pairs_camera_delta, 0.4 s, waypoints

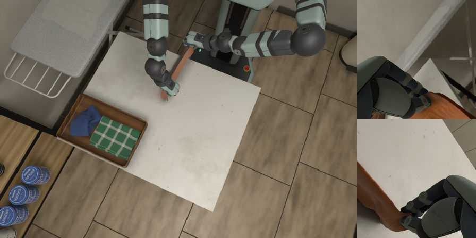R -46 -123 1014, -32 10 94, 85 47 24, 0, tips 12 28 104, 21 37 104, 5 37 105, -9 36 46. L 45 -328 1065, -32 9 94, 85 47 24, 0, tips 11 -30 104, 14 -42 105, 3 -40 104, -8 -36 47. Base. Camera 1065, -1 -27 -96

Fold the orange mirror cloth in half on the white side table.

R: position x=+61 y=+29 z=+26 rotation rx=+1.4 ry=-3.3 rz=+0.9 thumb thumb_x=+3 thumb_y=+21 thumb_z=-8 index index_x=-5 index_y=-7 index_z=-3 middle middle_x=-2 middle_y=-9 middle_z=-5 ring ring_x=+0 ring_y=+0 ring_z=+0 | L: position x=+61 y=+29 z=+26 rotation rx=+1.7 ry=-3.1 rz=+0.9 thumb thumb_x=+4 thumb_y=-22 thumb_z=-9 index index_x=+2 index_y=+11 index_z=-4 middle middle_x=+1 middle_y=+8 middle_z=-5 ring ring_x=+0 ring_y=+1 ring_z=+1 | base forward=+0 left=+0 turn_left=+0.0
